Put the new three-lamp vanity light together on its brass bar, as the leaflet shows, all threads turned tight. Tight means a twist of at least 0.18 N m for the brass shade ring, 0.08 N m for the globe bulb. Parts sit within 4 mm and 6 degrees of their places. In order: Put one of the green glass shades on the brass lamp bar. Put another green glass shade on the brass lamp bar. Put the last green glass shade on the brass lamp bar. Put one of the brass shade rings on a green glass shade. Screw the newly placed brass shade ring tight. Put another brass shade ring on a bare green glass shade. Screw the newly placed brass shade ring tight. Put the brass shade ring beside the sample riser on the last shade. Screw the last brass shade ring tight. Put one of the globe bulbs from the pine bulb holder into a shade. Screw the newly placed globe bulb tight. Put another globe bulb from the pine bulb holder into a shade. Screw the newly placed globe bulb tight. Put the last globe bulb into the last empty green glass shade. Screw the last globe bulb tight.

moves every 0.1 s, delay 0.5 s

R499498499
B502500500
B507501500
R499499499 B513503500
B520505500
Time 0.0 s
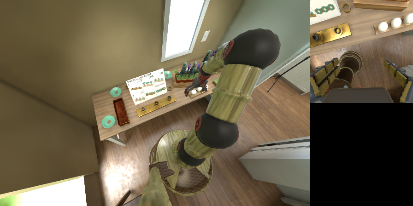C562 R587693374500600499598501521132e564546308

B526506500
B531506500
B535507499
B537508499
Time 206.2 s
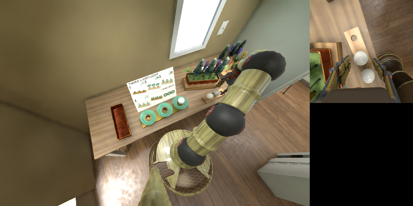C562 R651695385500600500512500401071e596567317

R499505499
hold
hold
R499498499500500500482
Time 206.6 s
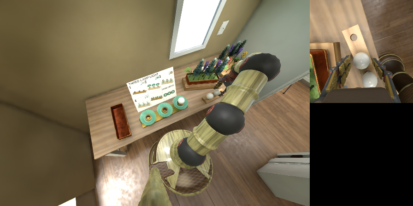C562 R651704386500600500512500401071e598572320

hold
hold
hold
hold
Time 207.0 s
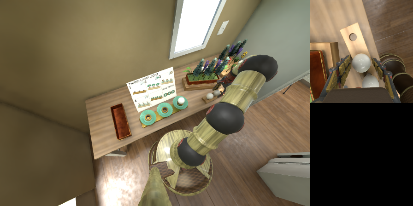C562 R651708386500600500512500401071e599574321

hold
hold
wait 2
R499498498500500499496
hold
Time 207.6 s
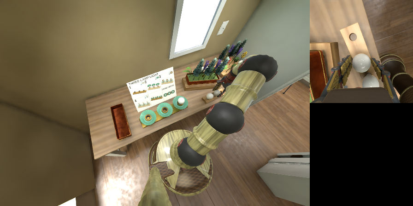C562 R651708386500600500512500401061e599574321

hold
hold
R500498499
hold
hold
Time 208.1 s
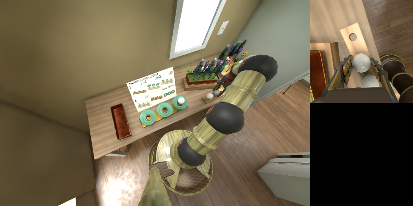C562 R651708386500600500512500401056e598574321

hold
R499482499
R498466498
R494451494
R487450486500499501500
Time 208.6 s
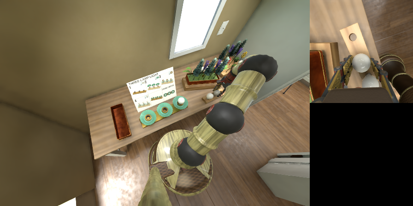C562 R651708386500600500512500401056e598573321

R479453478500497501500
R471463470499493501500
R465473464499488500500
R462481461499483500500
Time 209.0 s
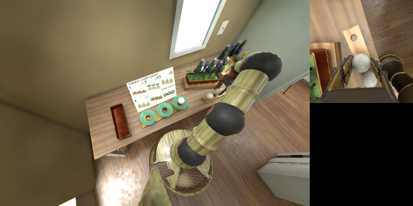C562 R650699385501600500512500401056e596570319

R460489459499481500500
R459494459499480501500
R458497459499480501500
R457498461499480501500
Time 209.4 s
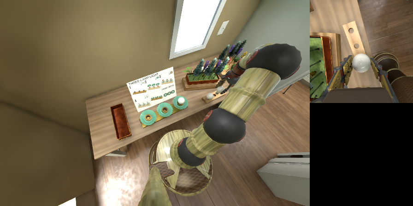C562 R641682376500600501519501402056e588556309

R455499463499480500500
R452499467499481500500
R450499471499481501500
R448499475499480501500
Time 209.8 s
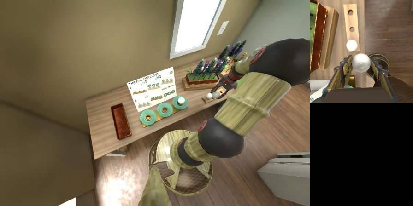C562 R625678360501600501545501411056e576544295

R446499480499480501500
R444499484500480501500
R443499489500480501500
R443499493500481501500
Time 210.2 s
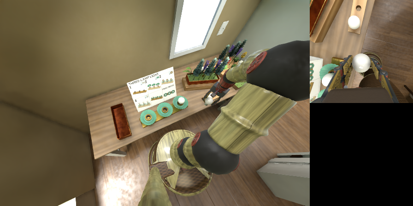C562 R606678346501600501568500427056e564538283

R442499498499481501500
R442499501499480502500
R442500504500480502500
R442501505500480502500
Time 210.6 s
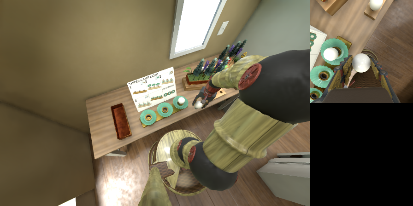C562 R584678338501600501587499450056e553535272

R443502505500480502500
R445504506500481502500
R451506505500483502500
R458509504500486502500
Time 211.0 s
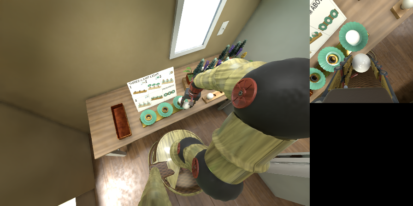C562 R560678338502600500597498476056e548534267

R469512503500490502500
R480514502500494502500
R491509500
R498503500
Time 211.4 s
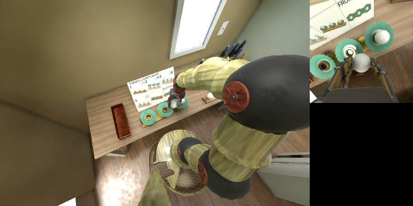C562 R537679341502600500600498504056e545534269

hold
hold
hold
hold
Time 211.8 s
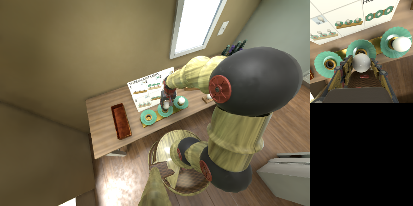C562 R526685341501600499599499517056e541536275

R502499500
R503498500
hold
hold
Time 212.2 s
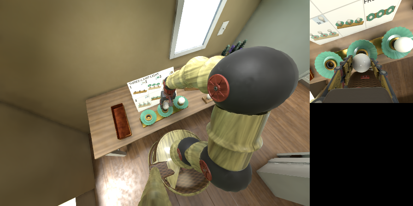C562 R525685342500600500599500517056e541536276

hold
R501500500
R501503499
R502504499
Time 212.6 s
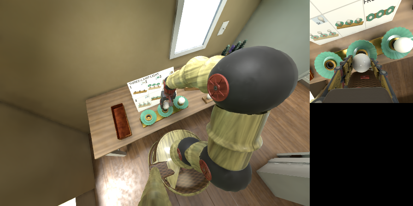C562 R525685342500600500599500517056e541536276

R503504499
R502504499
R502505499
R501505499
R501504499
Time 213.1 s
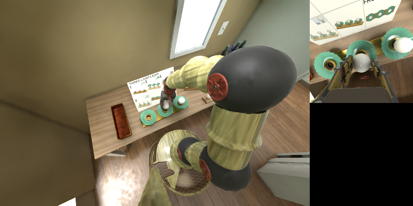C562 R525686342500600500599500517056e541536277

R501504499
R501504500
R501504500
R501504499
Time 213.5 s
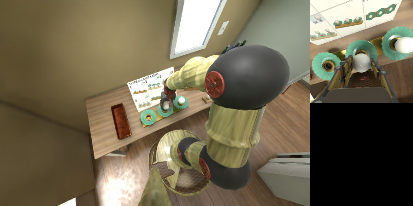C562 R526688342500600500599500517056e540537279

R501504499
R501504499
R501503499
hold
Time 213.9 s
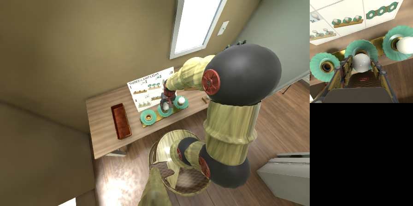C562 R526691342500600500599500517056e540538281

hold
R501500499500522500500
R502500499500545500500
R502500499500555501500
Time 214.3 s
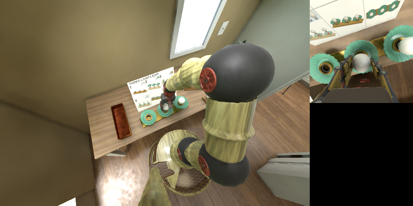C562 R526693342500600500599500517056e540539283

R502500499500556501500
R502500499500556501500
R502500499500556501500
R502500499501556501500
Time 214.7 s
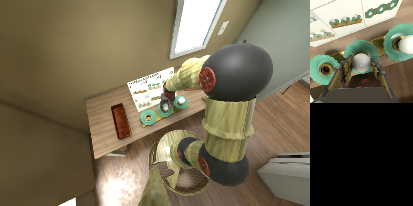C562 R526694342500600500600500506056e539539283

R502500499501556501500
R502500499501556501500
R502500499500556501500
R502500499500556501500
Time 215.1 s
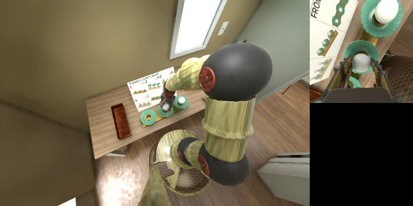C562 R526694342500600500573499432056e540539283

R502500499500557500500
R502500499500557500500
R502500499500552500500
R502500499500533500500
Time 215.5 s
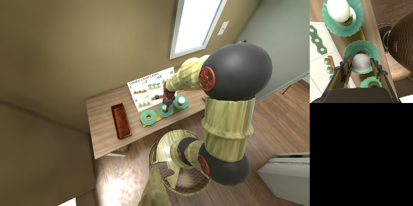C562 R526694342500600500501500400056e540539283

R502500499500513500500
hold
hold
R501499499
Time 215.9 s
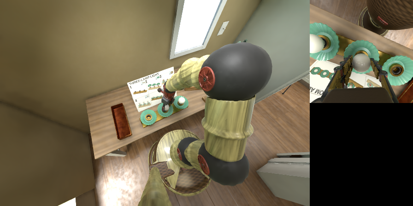C562 R526694342500600500428500431056e540539284

hold
hold
hold
hold
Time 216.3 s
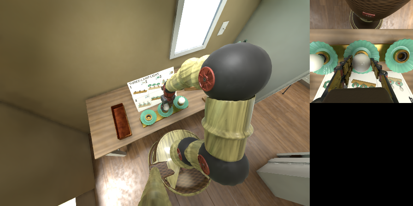C562 R526694342500600500411500455056e540539284

hold
hold
hold
R501498499500500500510
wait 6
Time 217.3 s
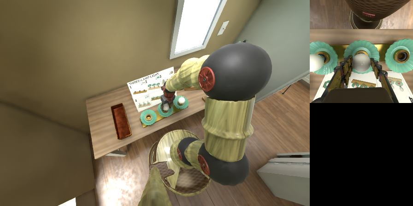C562 R526694342501600500411500455056e539539283

R501500500500486500500
R502500499500463500500
R502500499500448500500
R502499499500444500500
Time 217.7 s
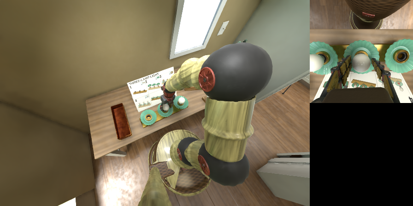C562 R526694342501600500411500455066e539539283

R501498499500444500500
R501498499500444500500
R501498499500443499500
R501499499500443499500
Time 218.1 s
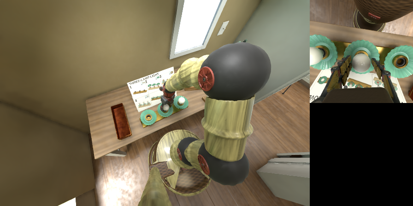C562 R526694342500600500424500435066e539539284

R501499500500444500500
R501498500500444500500
R501498499500444500500
R501498499500443500500
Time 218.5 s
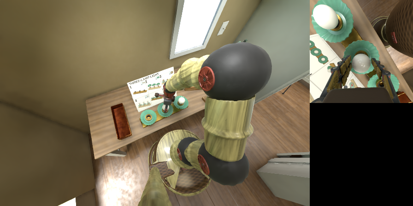C562 R526694342500600500496500400066e539539284

R501499499501443499500
R501499500501444499500
R501499499500444499500
R501498499500443500500
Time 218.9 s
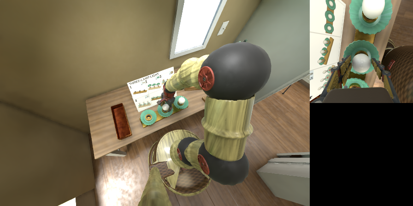C562 R526694342500600500571500430066e539539284

R501498499500443500500
R501498499500444499500
R501499500500444499500
R501499500500444499500
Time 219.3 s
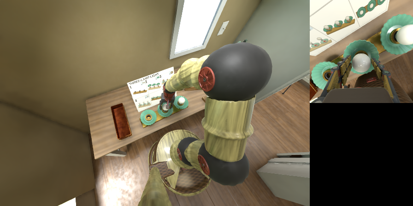C562 R526694342500600500600500505066e539539283

R501498499500443500500
R501498499500443500500
R501498499500444500500
R501499499501444499500
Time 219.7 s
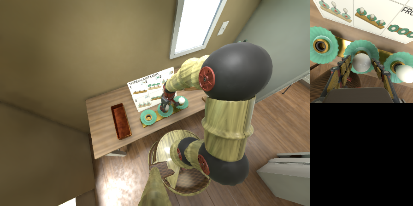C562 R526694341500600500564500577066e539539283

R501499499501444499500
R501498499500443500500
R501498500500443500500
R501498500500444499500
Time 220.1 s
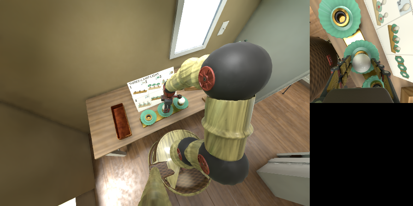C562 R526694342500600500486500599066e539539284

R501499499500458499500
R501499499500480500500
hold
R501498499500500500487
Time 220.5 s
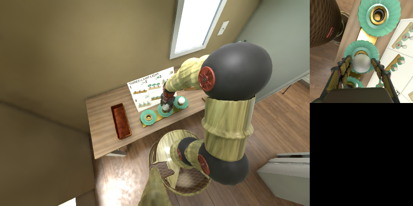C562 R526694342500600500418500557066e539539284

R501498499
hold
hold
hold
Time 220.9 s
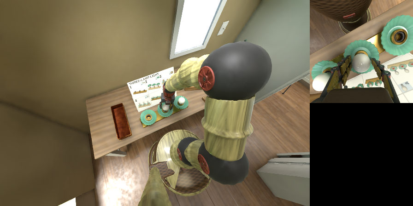C562 R526694342500600500400500501066e539539284

hold
hold
hold
R501499499500500500496
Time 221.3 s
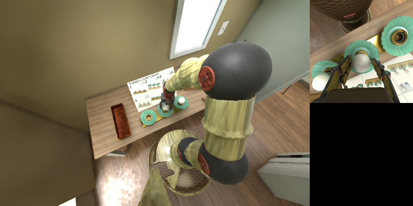C562 R526694342501600500400501501066e539539284

R501499499500514501500
R501499499500537501500
R501499499500552501500
R501499499500556501500
R501499499500556501500
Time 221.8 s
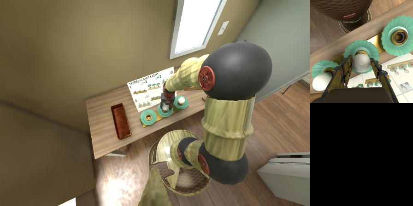C562 R526694342501600500400501501056e539539284

R501499499501556501500
R501499499501557501500
R501499499501557502500
R501499499501556502500
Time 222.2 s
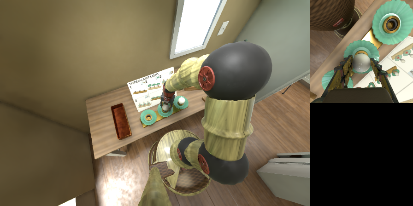C562 R526694342501600500411501545056e539539284

R501499499501556501500
R501499499501557500500
R501499499500557500500
R501499499501556501500
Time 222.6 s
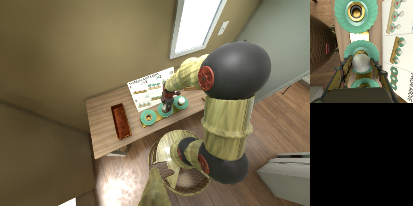C562 R526694342501600500472501596056e539539284

R501499499501556501500
R501499499500557501500
R501499499500557501500
R501499499500556501500
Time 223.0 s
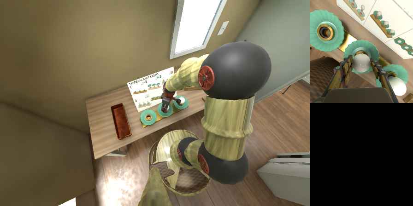C562 R526694342500600500552500585056e539539284

R501499499500556501500
R501499499500557502500
R501499499500557502500
R500499499501556502500
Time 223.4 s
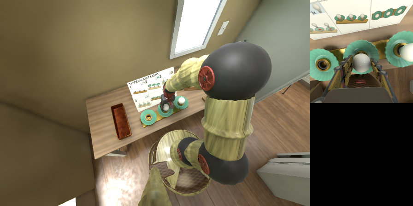C562 R526694342500600500598499519056e539539284

R500499499501556501500
R500499499501557501500
R500499499501557501500
R500499499501556501500
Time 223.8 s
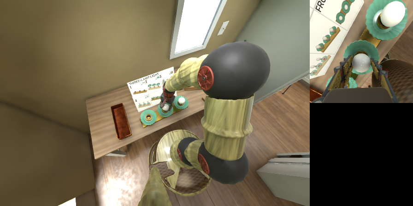C562 R526694342501600500581499441056e539539284

R501499499501556501500
R501499499501557501500
R500499499501556501500
R501499499500542500500
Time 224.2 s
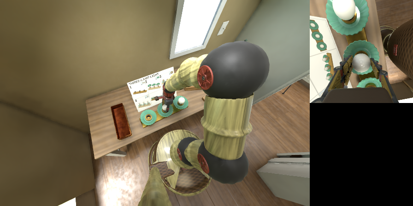C562 R526695342501600499511499401056e539539284

R501499499500520500500
hold
hold
R501499499500500500510
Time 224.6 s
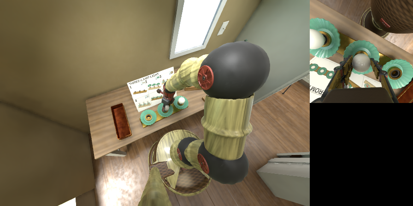C562 R526695342500600500434500425056e539539284

hold
hold
hold
hold
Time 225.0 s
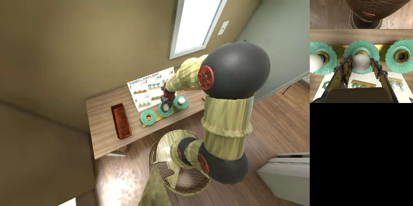C562 R526695342500600500411500455056e539539284

hold
R501498500500495500500
R501498500500475500500
R501498499500454500500
R501499499501445500500
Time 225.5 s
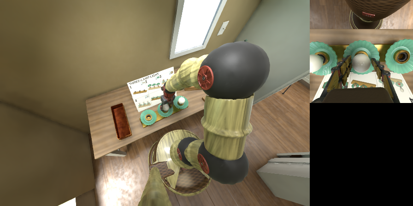C562 R526695341500600500411500455066e539539284

R501499499501444500500
R501498499500444499500
R501498499500443499500
R501499500500443499500
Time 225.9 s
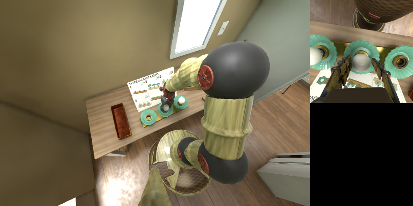C562 R526695342500600500424500435066e539539284

R501499499500444500500
R501499499500444500500
R501498499500443499500
R501498499500443499500
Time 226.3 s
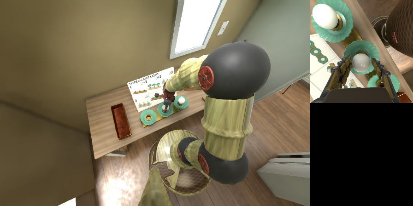C562 R526695342500600500496500400066e539539284

R501499500500444500500
R502499500500444500500
R502499500500444499500
R501498499500443499500
